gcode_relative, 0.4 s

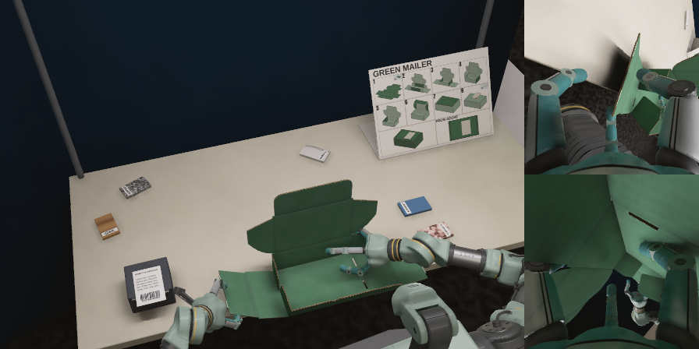R 552 -120 59, 60 69 -40, -79 59 -17, 93, tips 0 -56 146, 45 26 147, -49 28 146. L 505 242 69, 56 -44 -71, 61 -36 70, 80, tips 0 48 147, 41 -24 147, -41 -25 146. Base. Camera -369 395 1409, 67 -22 -70, -35 -94 -4

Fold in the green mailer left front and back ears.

T1 G91 G1 X0.0 Y0.0 Z0.0 A0.0 B0.0 C0.0 S122.4
T1 M100 (thumb) 0.0 -1.8 -0.2
T1 M100 (index) 1.7 1.0 -1.5
T2 G91 G1 X-13.0 Y-16.1 Z19.2 A-13.1 B13.6 C17.8 S82.2
